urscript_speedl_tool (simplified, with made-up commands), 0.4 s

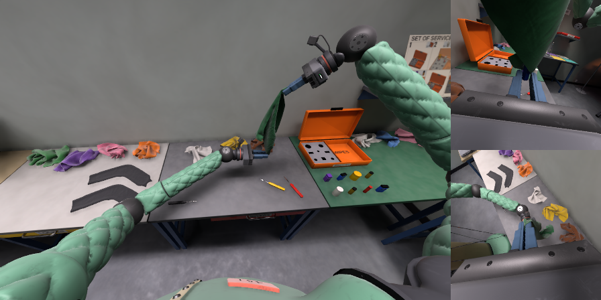R 226 234 550, -69 71 17, 24 0 97, 2. L 210 577 555, 100 0 -1, -1 0 -100, 16. Base. Head -5 44. Camera 1581, 0 70 71, 100 0 0

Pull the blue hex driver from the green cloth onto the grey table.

right: speedl(in_tool([0.007, 0.000, -0.008, 0.00, 0.00, 0.00]), a=5)
right: rq_move(246)
left: speedl(in_tool([0.000, 0.000, 0.000, 0.00, 0.00, 0.00]), a=5)
left: rq_move(222)
set_base([0.000, 0.000, 0.000])
set_head([0.00, 0.00])
